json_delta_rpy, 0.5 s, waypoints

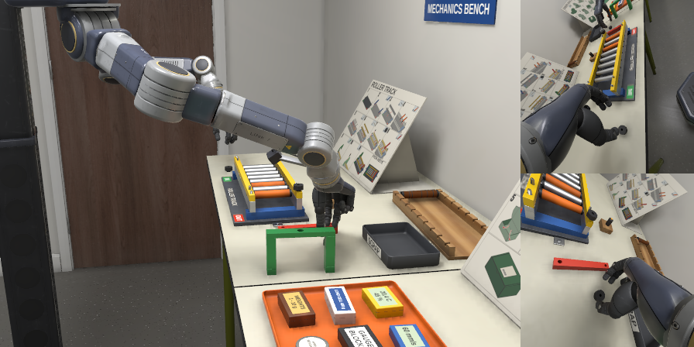R 529 -431 47, 0 0 -100, 70 71 0, 44, tips 15 17 125, 23 77 125, 6 77 125, -10 40 66, -21 39 59. L 473 211 114, 0 0 -100, -37 93 0, 44, tips 15 -17 124, 24 -76 125, 6 -76 125, -10 -41 66, -22 -39 59. Base. Camera 16 -1517 511, 30 91 -28, 95 -32 -2

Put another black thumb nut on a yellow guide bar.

{"right": {"position": {"x": 2.9, "y": -9.0, "z": -14.0}, "rotation": {"roll": -0.4, "pitch": -0.2, "yaw": -1.5}, "thumb": {"thumb_x": 0.1, "thumb_y": -0.2, "thumb_z": 0.0}, "index": {"index_x": 0.0, "index_y": 0.1, "index_z": 0.0}, "middle": {"middle_x": 0.0, "middle_y": 0.1, "middle_z": 0.0}, "ring": {"ring_x": 0.0, "ring_y": -0.1, "ring_z": 0.0}, "little": {"little_x": 0.4, "little_y": 0.1, "little_z": -0.1}}, "left": {"position": {"x": 8.0, "y": 5.9, "z": -32.4}, "rotation": {"roll": 0.3, "pitch": 0.1, "yaw": 20.1}, "thumb": {"thumb_x": 0.2, "thumb_y": 0.4, "thumb_z": 0.0}, "index": {"index_x": 0.0, "index_y": 0.4, "index_z": 0.0}, "ring": {"ring_x": -0.1, "ring_y": 0.3, "ring_z": -0.3}, "little": {"little_x": 0.2, "little_y": 0.0, "little_z": 0.1}}}
